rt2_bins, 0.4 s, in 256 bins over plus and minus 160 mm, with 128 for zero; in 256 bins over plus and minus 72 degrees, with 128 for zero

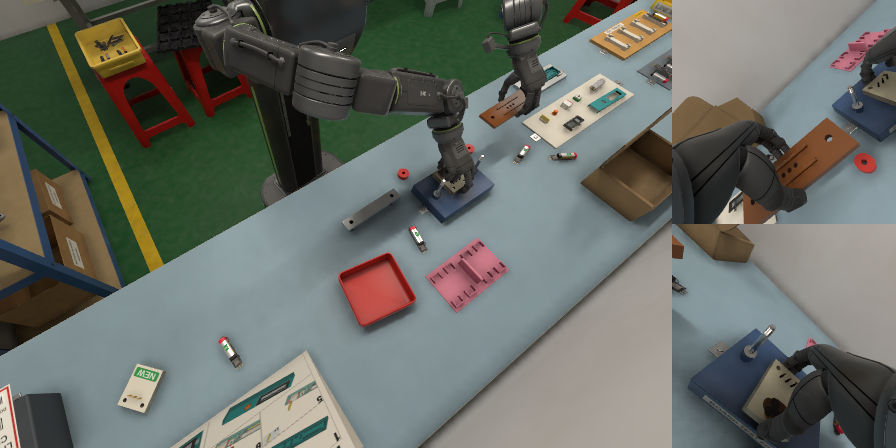R 527 80 44, -1 0 -100, 100 -8 -1, 68, tips 13 1 104, 20 81 105, 5 81 106, -8 33 53, -17 33 48. L 501 292 127, 0 0 -100, -100 8 0, 45, tips 13 -9 104, 20 -67 106, 5 -67 105, -9 -36 47, -18 -36 43. Base. Camera 703 -424 675, -36 28 -89, 63 78 -1

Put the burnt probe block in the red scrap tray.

0 129 125 176 128 128 128 87 128 128 128 127 127 128 128 127 128 128 128 127 128 128 127 128 128 128 128 128 128 160 128 128 128 128 128 128 128 128 128 128 128 128 128 128 128 128 128 128
